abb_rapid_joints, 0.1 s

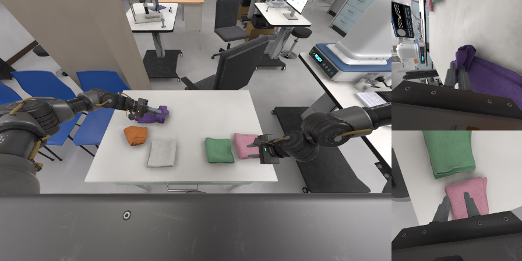R joints 101 53 -143 143 -26 -40 58, 358 -251 883, 31 31 -90, 94 0 33, 34. L joints 69 41 -97 66 -28 44 -51, 607 212 854, 8 -86 -50, 3 51 -86, 8. Torso joints 754. Base. Camera 119 0 1436, 53 0 -85, 0 -100 0
T_ROB_R: MoveAbsJ [101.4,52.9,-143.4,143.3,-25.7,-40.2,58.0], vmax, fine, tool0;
T_ROB_R: g_MoveTo 33.7;
T_ROB_L: MoveAbsJ [68.8,41.1,-97.1,66.3,-27.8,43.5,-51.0], vmax, fine, tool0;
T_ROB_L: g_MoveTo 8.3;
Set_torso [753.9];
Set_base [0.0,0.0,0.0];

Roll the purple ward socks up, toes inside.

T_ROB_L: MoveAbsJ [69.0,40.3,-98.0,66.4,-28.1,41.3,-51.5], vmax, fine, tool0;
T_ROB_L: g_MoveTo 4.6;
